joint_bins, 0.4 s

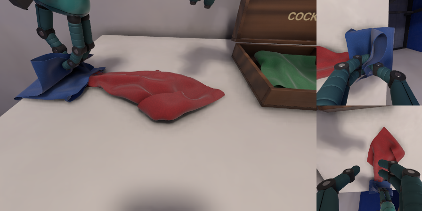R joints 110 43 -91 84 113 -71 -118, 504 -31 161, 2 17 -98, -100 4 -1, 37, tips 0 -28 145, 12 26 146, -12 27 146. L joints 89 55 -83 102 82 -92 -32, 461 216 56, 4 29 -96, 15 95 29, 0, tips 0 4 145, 12 -5 148, -12 -6 147. Torso joints 482. Base. Head 6 41. Camera 192 9 184, 75 8 -66, 10 -99 0

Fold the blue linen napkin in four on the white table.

128 128 128 128 128 128 128 75 128 128 128 128 128 128 128 128 128 126 119 125 125 123 127 134 0 128 128 128 128 128 128 128 128 128 128 128 128 128 128 128
